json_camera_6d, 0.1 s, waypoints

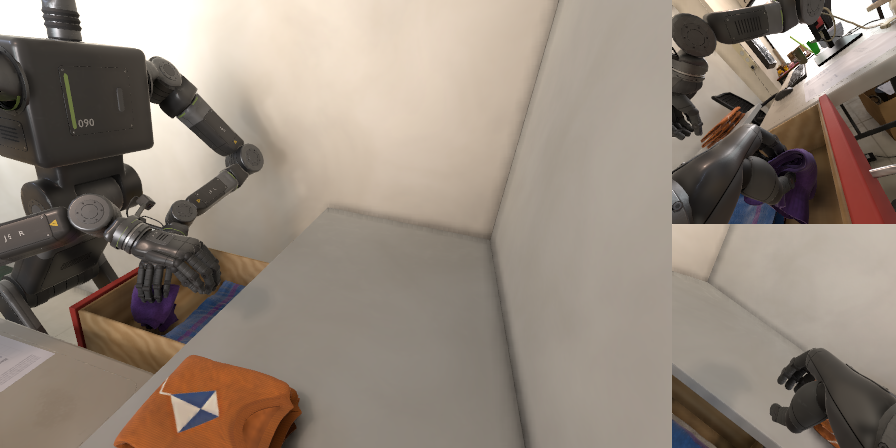R -257 116 710, 35 84 41, 93 -26 -27, 28, tips 15 25 124, 21 68 125, 4 68 125, -12 69 121, -28 71 109. L -452 175 889, -9 100 3, -1 -3 100, 13, tips 17 -36 123, 21 -63 124, 4 -64 124, -13 -61 122, -27 -62 109. Base. Camera 1304, 9 -91 -40
{"right": {"position": [-0.257, 0.116, 0.710], "rotation": [0.125, -0.473, 0.872, 0.927, -0.259, -0.273], "gripper": 0.028, "thumb": [0.015, 0.025, 0.124], "index": [0.021, 0.068, 0.125], "middle": [0.004, 0.068, 0.125], "ring": [-0.012, 0.069, 0.121], "little": [-0.028, 0.071, 0.109]}, "left": {"position": [-0.452, 0.175, 0.889], "rotation": [-0.996, -0.093, -0.017, -0.014, -0.034, 0.999], "gripper": 0.013, "thumb": [0.017, -0.036, 0.123], "index": [0.021, -0.063, 0.124], "middle": [0.004, -0.064, 0.124], "ring": [-0.013, -0.061, 0.122], "little": [-0.027, -0.062, 0.109]}, "base": [0.000, 0.000, 0.000]}

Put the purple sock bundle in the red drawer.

{"right": {"position": [-0.257, 0.116, 0.710], "rotation": [0.122, -0.475, 0.872, 0.929, -0.255, -0.269], "gripper": 0.028, "thumb": [0.015, 0.025, 0.124], "index": [0.021, 0.068, 0.125], "middle": [0.004, 0.068, 0.125], "ring": [-0.012, 0.069, 0.121], "little": [-0.028, 0.072, 0.109]}, "left": {"position": [-0.451, 0.186, 0.893], "rotation": [-0.996, -0.086, -0.021, -0.018, -0.025, 1.000], "gripper": 0.001, "thumb": [0.016, -0.044, 0.120], "index": [0.021, -0.059, 0.123], "middle": [0.004, -0.062, 0.124], "ring": [-0.012, -0.060, 0.121], "little": [-0.027, -0.062, 0.109]}, "base": [0.000, 0.000, 0.000]}
